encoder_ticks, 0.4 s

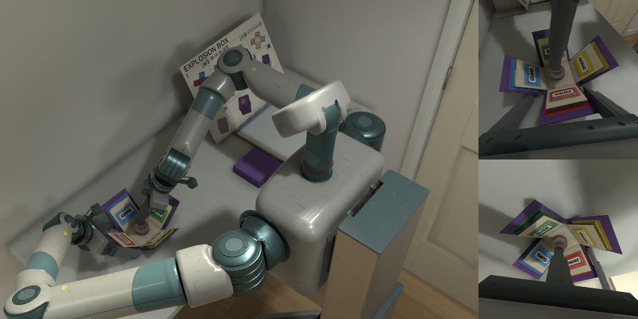R joints 90 8 -110 110 -126 58 -109, 546 136 58, 33 34 -88, -71 71 0, 0. L joints 79 55 -104 100 -62 48 -69, 556 203 17, -6 -61 -79, -100 10 1, 128. Torso joints 697. Base. Camera -356 746 1431, 44 -52 -73, -77 -64 0
3074,2137,792,3300,620,2712,805,0,2948,2669,862,3182,1337,2590,1267,128,697,0,0,2048

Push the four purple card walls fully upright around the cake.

3070,2136,789,3297,621,2710,804,0,2946,2676,861,3207,1329,2597,1256,128,696,0,0,2048
